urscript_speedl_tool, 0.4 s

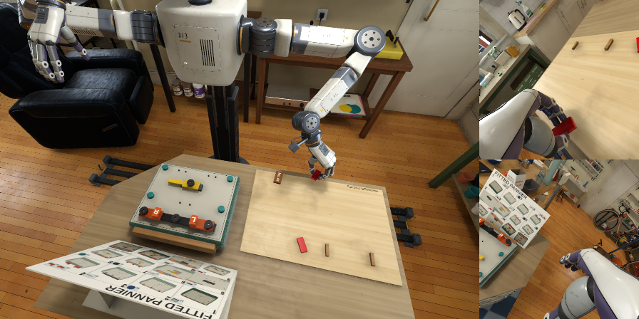R -468 321 591, 0 100 0, -21 0 -98, 96, tips 15 -12 123, 21 106 124, 4 106 125, -13 107 122, -28 104 102. L 292 704 490, 1 100 0, -78 1 63, 17, tips 15 -30 124, 23 -62 125, 6 -62 125, -10 -41 57, -21 -40 52. Base. Camera 772, 0 78 62, 100 1 0

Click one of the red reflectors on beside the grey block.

speedl(in_tool([0.000, 0.000, 0.000, 0.00, 0.00, 0.00]), a=5) # right
rq_move(0) # right
set_thumb([0.000, 0.000, 0.000]) # right
set_index([0.000, 0.000, 0.000]) # right
set_middle([0.000, 0.000, 0.000]) # right
set_ring([0.000, 0.000, 0.000]) # right
set_little([0.000, 0.000, 0.000]) # right
speedl(in_tool([0.097, 0.096, -0.116, 0.00, 0.00, 0.48]), a=5) # left
rq_move(247) # left
set_thumb([0.000, 0.000, 0.000]) # left
set_index([0.000, 0.000, 0.000]) # left
set_middle([0.000, 0.000, 0.000]) # left
set_ring([-0.001, -0.003, -0.002]) # left
set_little([-0.001, -0.002, -0.002]) # left
set_base([0.000, 0.000, 0.000])
